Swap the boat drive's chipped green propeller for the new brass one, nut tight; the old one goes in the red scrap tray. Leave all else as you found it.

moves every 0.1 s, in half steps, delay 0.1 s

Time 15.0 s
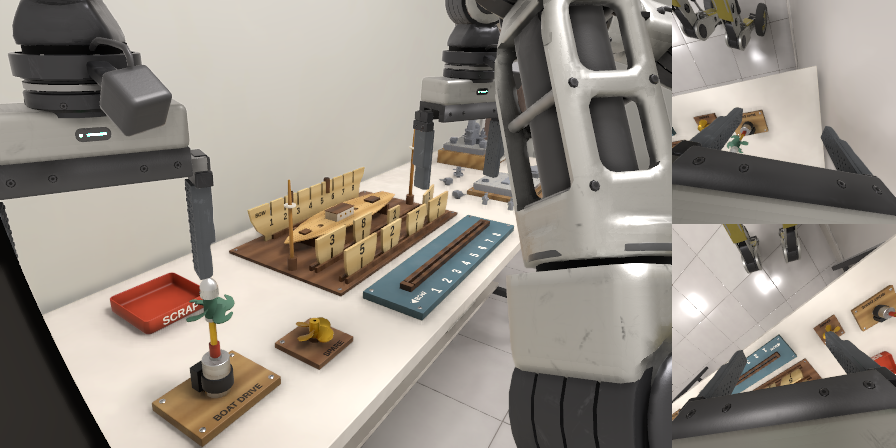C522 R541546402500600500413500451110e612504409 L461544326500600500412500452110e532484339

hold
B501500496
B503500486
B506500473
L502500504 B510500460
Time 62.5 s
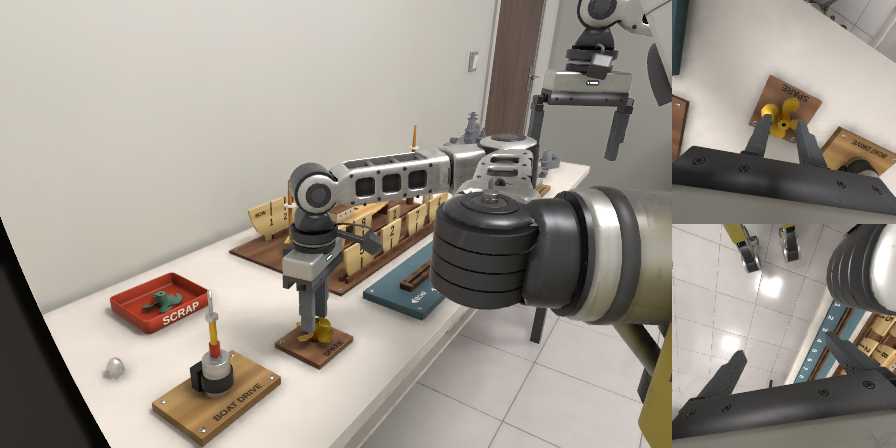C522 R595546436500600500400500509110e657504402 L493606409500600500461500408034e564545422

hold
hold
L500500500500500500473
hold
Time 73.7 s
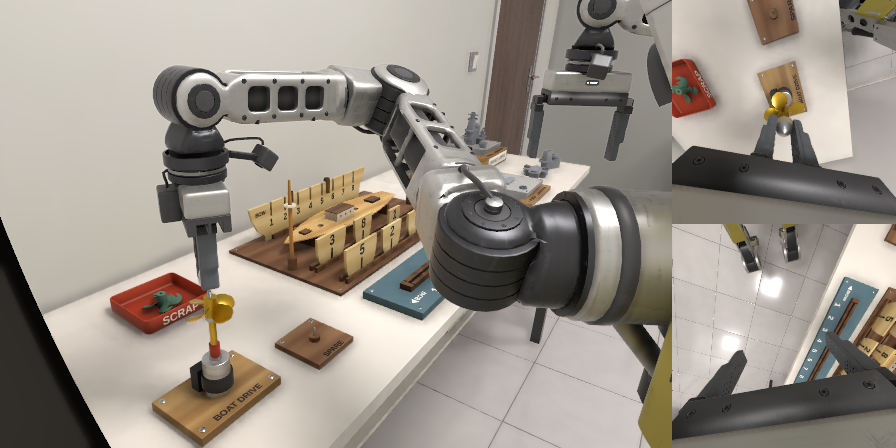C522 R595546436500600500400500509110e657504402 L462572379500600500539500408021e520522422

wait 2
L500502500
L498506499
L498508499
L500510500
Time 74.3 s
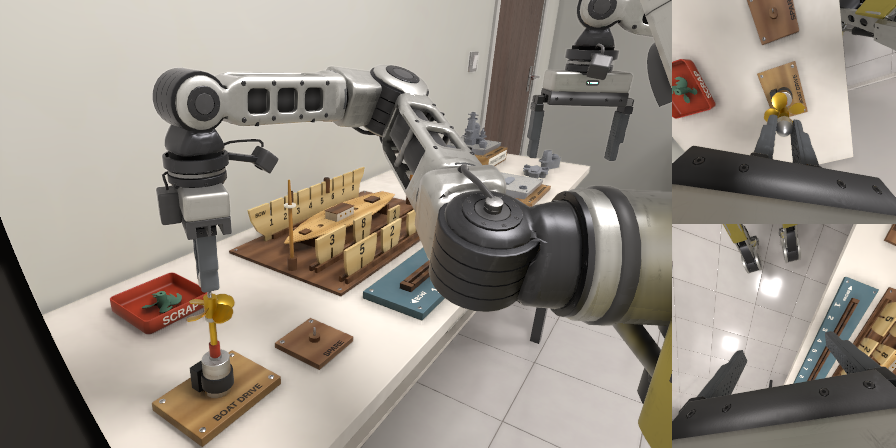C522 R595546436500600500400500509110e657504402 L462573379500600500539500408021e520523422

L500512500
L500512500
L500512500
L500508500e501496498
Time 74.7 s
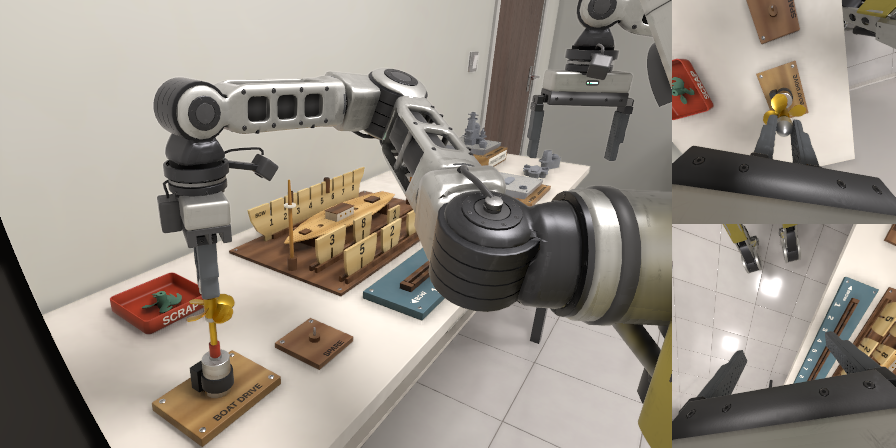C522 R595546436500600500400500509110e657504402 L462575379500600500539500408021e520524422

L500504500
hold
hold
L500504500500538500500
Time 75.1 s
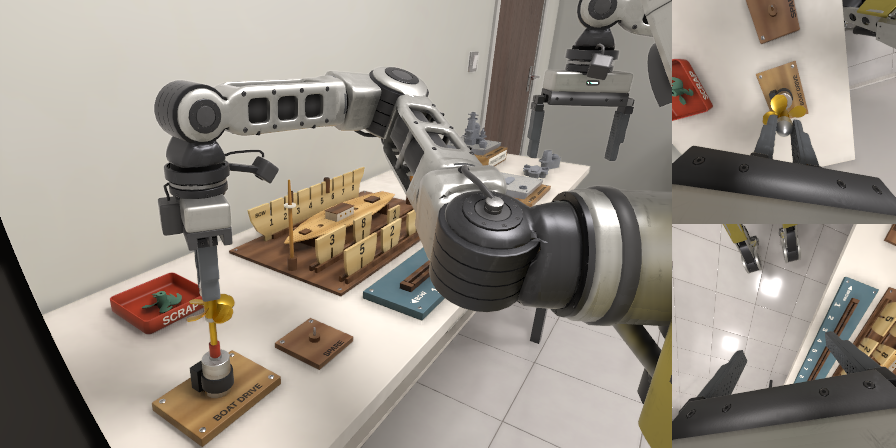C522 R595546436500600500400500509110e657504402 L462575379500600500539500408021e520523422

L500504500500578500500
L500504500500600500500
L500504500500612500500e508458484
L500504500500618500500
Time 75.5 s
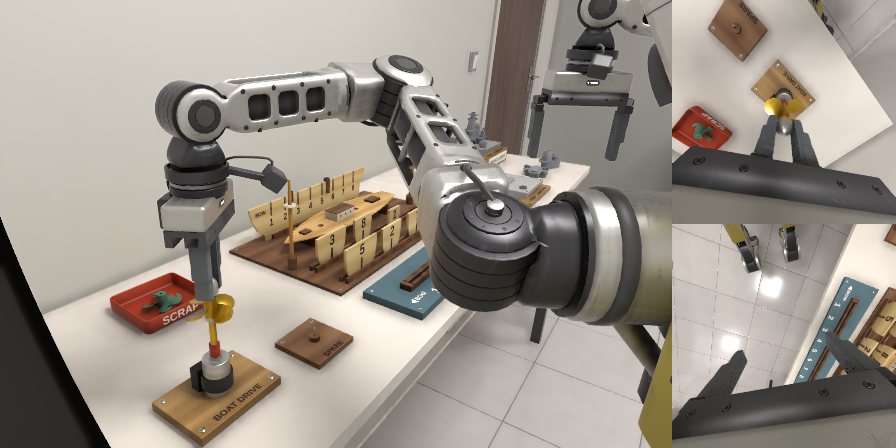C522 R595546436500600500400500509110e657504402 L462575379500600500482500402021e521519421

L500504500500620500500
L500504500500620500500e508452474
L500502500500618500500
L500502500500618500500
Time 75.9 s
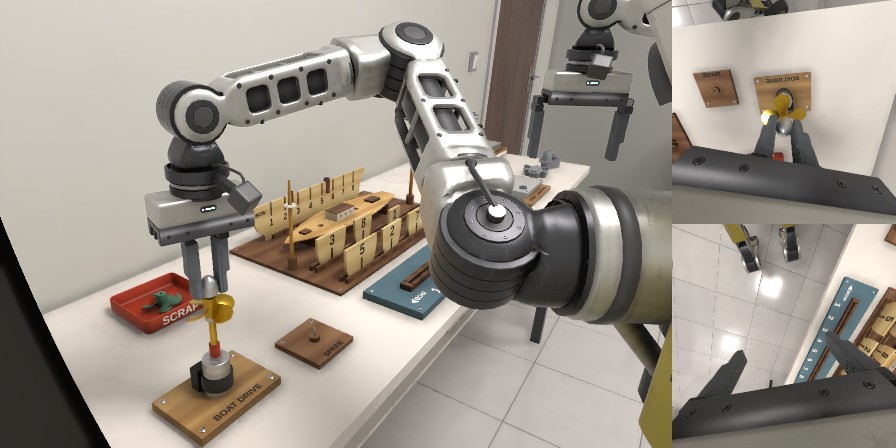C522 R595546436500600500400500509110e657504402 L462575379500600500412500453021e523509416

L500502500500618500500e504450464
L500502500500618500500
L500502500500618500500
L500502500500618500500e499452451
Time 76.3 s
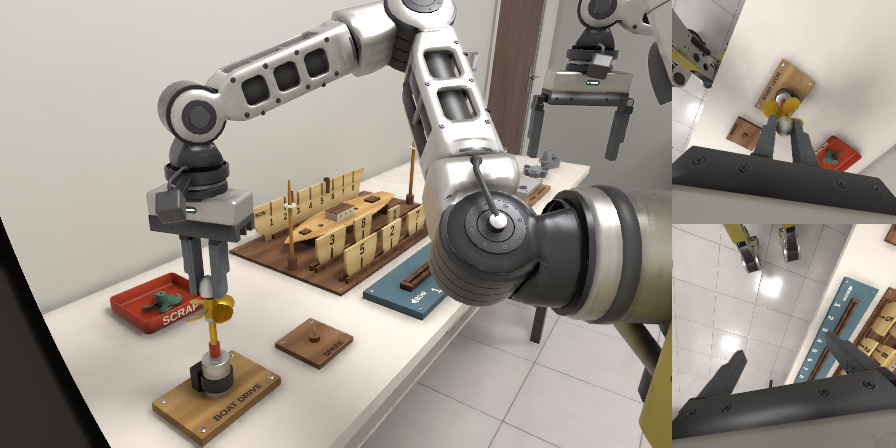C522 R595546436500600500400500509110e657504402 L462575379500600500408500539021e524499409

L500502500500618500500
L500502500500618500500
L500502500500618500500e492456440
L500502500500618500500
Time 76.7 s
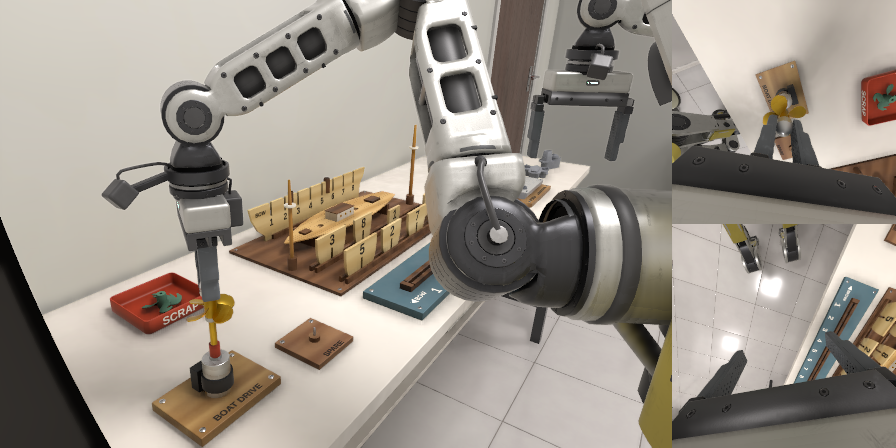C522 R595546436500600500400500509110e657504402 L462576379500600500473500596021e524489398

L500500500500618500500e492472447
L500500500500616500500e494484465
L500500500500616500500e496494485
L500500500500618500500e498498496
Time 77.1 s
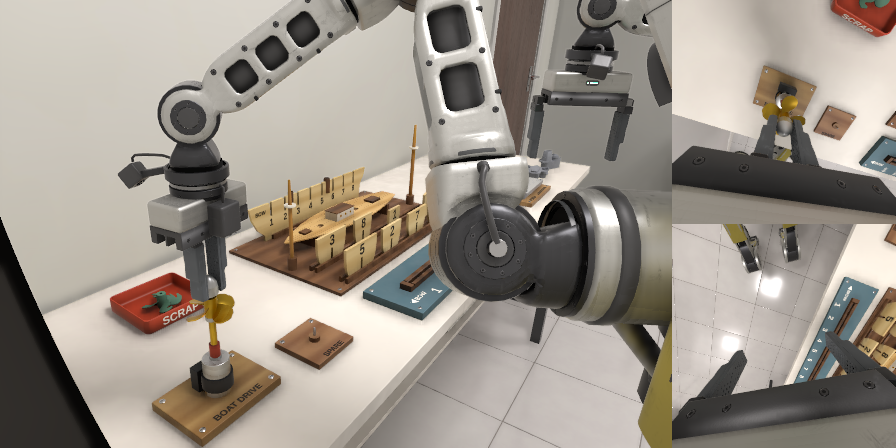C522 R595546436500600500400500509110e657504402 L462576379500600500557500582021e523482387

L500500500500616500500e498500499
L500500500500606500500e499502502
L500500500500590500500e502504508
L500500500500552500500
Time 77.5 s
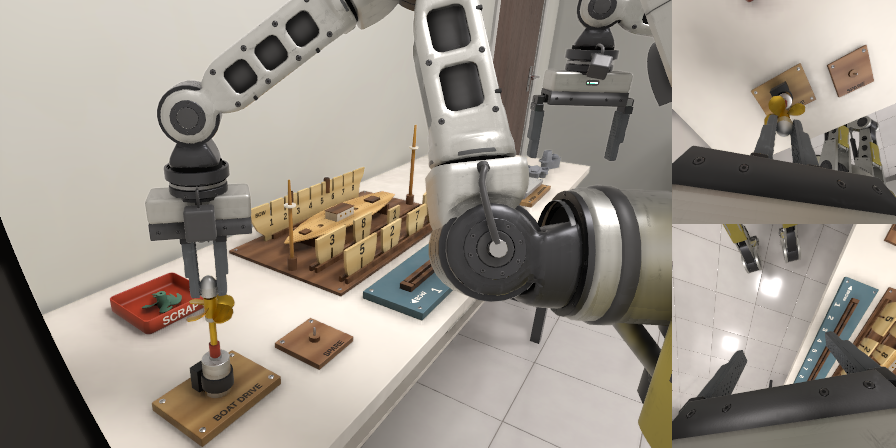C522 R595546436500600500400500509110e657504402 L462576379500600500599500513021e523482386

L500500500500518500500e501502506
hold
hold
L500500500500500500514
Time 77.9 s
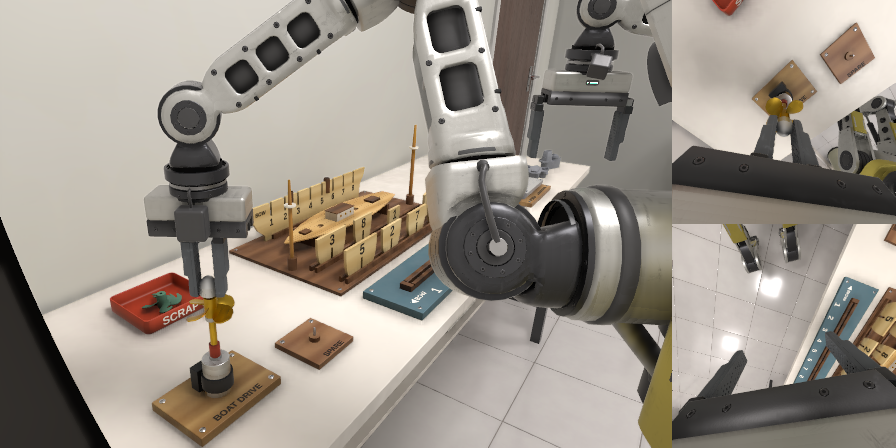C522 R595546436500600500400500509110e657504402 L462576379500600500600500498021e523482388

hold
hold
hold
L500500500500494500500
L500500500500468500500
